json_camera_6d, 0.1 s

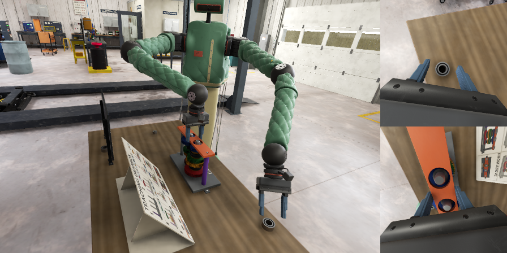R 19 53 939, -6 90 43, -91 13 -40, 53. L 293 309 724, -11 97 -21, -99 -10 7, 65. Base. Camera 1395, 6 -90 -43
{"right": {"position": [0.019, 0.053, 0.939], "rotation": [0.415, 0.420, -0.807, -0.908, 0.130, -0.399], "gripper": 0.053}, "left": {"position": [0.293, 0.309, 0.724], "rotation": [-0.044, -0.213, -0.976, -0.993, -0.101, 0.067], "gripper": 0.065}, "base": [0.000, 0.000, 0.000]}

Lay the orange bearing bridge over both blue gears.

{"right": {"position": [0.018, 0.058, 0.941], "rotation": [0.414, 0.420, -0.807, -0.908, 0.130, -0.398], "gripper": 0.041}, "left": {"position": [0.290, 0.325, 0.731], "rotation": [-0.047, -0.220, -0.974, -0.993, -0.097, 0.070], "gripper": 0.065}, "base": [0.000, 0.000, 0.000]}
